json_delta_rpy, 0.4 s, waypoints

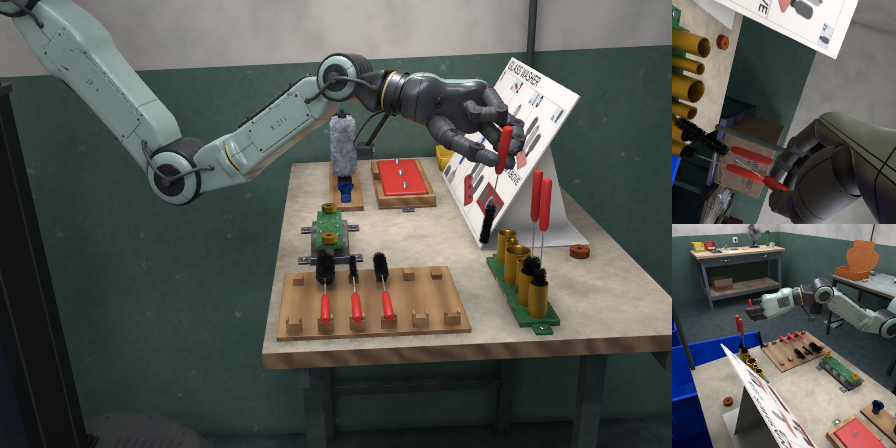R 832 -242 1083, 47 -81 -34, 88 48 7, 8, tips 19 42 148, 31 69 150, 8 69 149, -14 52 68. Base. Camera 713 -1136 1349, -11 92 -38, 99 10 -5

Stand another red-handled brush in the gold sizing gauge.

{"arm": {"position": {"x": 45.3, "y": 39.3, "z": -6.2}, "rotation": {"roll": -19.2, "pitch": -6.1, "yaw": 6.2}, "grip": 0.00, "thumb": {"thumb_x": 0.8, "thumb_y": 8.5, "thumb_z": -2.3}, "index": {"index_x": -0.9, "index_y": -4.6, "index_z": -1.6}, "middle": {"middle_x": -0.3, "middle_y": -4.6, "middle_z": -1.9}, "ring": {"ring_x": 0.0, "ring_y": 0.1, "ring_z": 0.0}}, "base": {"forward": 0.2, "left": 0.0, "turn_left": 0.0}}
